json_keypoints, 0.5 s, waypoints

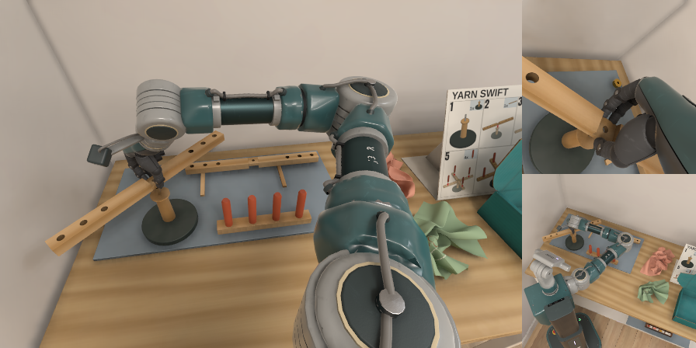R 510 -291 168, -1 -4 -100, 100 -9 -1, 25, tips 15 26 124, 24 66 125, 6 66 126, -10 42 56, -22 42 51. Base. Head -58 43. Camera 96 -75 561, 39 -62 -69, -85 -53 0
{"arm": {"points": [511.2, -285.9, 287.7, 487.4, -288.6, 168.0, 532.0, -292.5, 167.6], "thumb": [15.3, 26.2, 124.1], "index": [24.1, 66.0, 125.2], "middle": [6.1, 66.0, 125.7], "ring": [-9.9, 42.4, 56.1], "little": [-21.9, 41.6, 51.0]}, "base": [0.0, 0.0, 0.000], "head": [-1.013, 0.752]}

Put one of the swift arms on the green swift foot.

{"arm": {"points": [510.4, -286.6, 274.2, 494.5, -289.2, 154.3, 524.7, -291.9, 154.2], "thumb": [17.2, 45.1, 119.1], "index": [22.7, 56.5, 122.5], "middle": [5.3, 55.0, 121.7], "ring": [-10.8, 43.2, 55.2], "little": [-21.3, 40.8, 51.6]}}
